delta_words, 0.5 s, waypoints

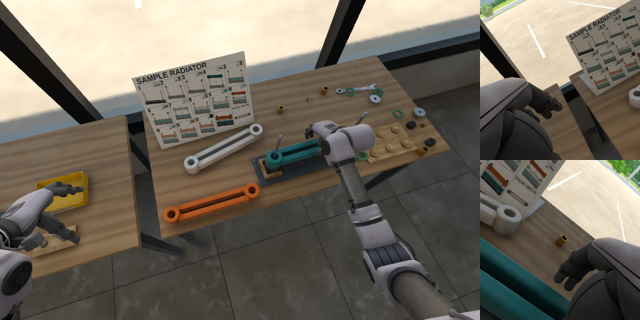R 272 745 427, -1 100 0, -31 -1 95, 61, tips 15 8 124, 24 84 125, 5 85 126, -11 40 66, -27 38 59. L -383 538 124, 19 98 6, 30 0 -95, 96, tips 15 12 123, 26 -105 124, 5 -106 125, -16 -106 122, -40 -102 103. Base. Head -17 64. Camera 874, 0 90 44, 100 0 0

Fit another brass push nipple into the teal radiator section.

R right 89 up 25 near 43 tipnear 3 cw 7 tipleft 11 close 15t500507500i499493500m500493500r500500500l500500500 L right 0 B500500500 E500500
